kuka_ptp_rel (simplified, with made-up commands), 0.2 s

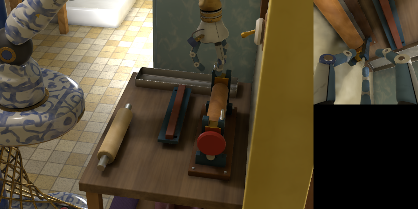R joints -11 37 7 74 -7 64 -102, 611 147 175, 10 0 -99, -52 85 -5, 50, tips 0 -33 146, 29 17 146, -29 16 147. Torso joints 472. Base. Camera 726 -1081 840, -19 82 -55, 97 22 0

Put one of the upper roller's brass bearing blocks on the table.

PTP_REL {A1 -1.37, A2 0.45, A3 -2.20, A4 1.59, A5 1.35, A6 -2.21, A7 -0.71}
GRIP(49.6)
